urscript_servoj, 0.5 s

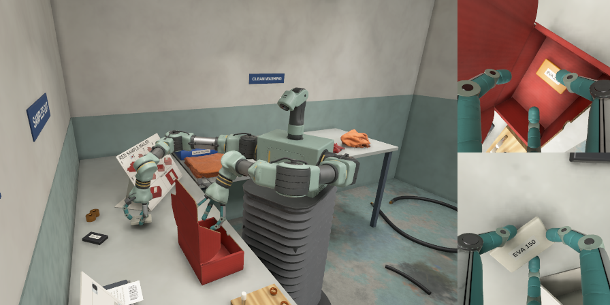R joints 93 67 -98 97 -131 96 -78, 509 -466 43, 17 -14 -98, -16 -98 12, 49, tips 0 -35 146, 24 14 145, -29 18 146. L joints 102 -2 -96 111 -141 97 -56, 438 -140 127, 46 -19 -86, -74 -62 -26, 71, tips 0 43 146, 37 -22 146, -38 -21 146. Torso joints 277. Base. Camera 1073 474 701, -74 -59 -33, -63 78 2
servoj([1.6151, 1.1716, -1.7119, 1.6968, -2.2893, 1.6706, -1.3701]) # right
rq_move(168) # right
set_thumb([0.000, -0.035, 0.146]) # right
set_index([0.024, 0.014, 0.145]) # right
set_middle([-0.029, 0.018, 0.146]) # right
servoj([1.7887, -0.0326, -1.6699, 1.9370, -2.4554, 1.6902, -0.9782]) # left
rq_move(128) # left
set_thumb([0.000, 0.043, 0.146]) # left
set_index([0.037, -0.022, 0.146]) # left
set_middle([-0.038, -0.021, 0.146]) # left
set_torso([0.277])
set_base([0.000, 0.000, 0.0000])

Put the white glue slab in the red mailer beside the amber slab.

servoj([1.6687, 1.1783, -1.7098, 1.7174, -2.2911, 1.7384, -1.3980]) # right
rq_move(195) # right
set_thumb([0.000, -0.021, 0.142]) # right
set_index([0.014, 0.007, 0.141]) # right
set_middle([-0.015, 0.004, 0.140]) # right
set_index([0.038, -0.022, 0.146]) # left
set_base([0.000, 0.000, 0.0003])
